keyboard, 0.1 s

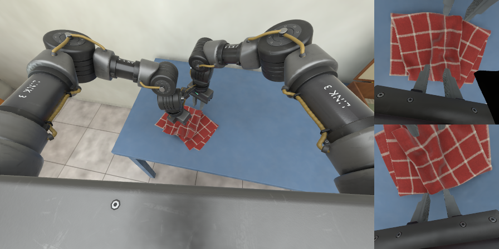R 55 601 455, -2 100 -2, -80 0 61, 29. L -27 602 369, 14 97 19, 79 1 -61, 28. Base. Head 3 60. Camera 696, 0 87 50, 100 0 0

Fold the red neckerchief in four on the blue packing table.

R> d6 r1 s1 e4 L> a6 r1 w6 e4
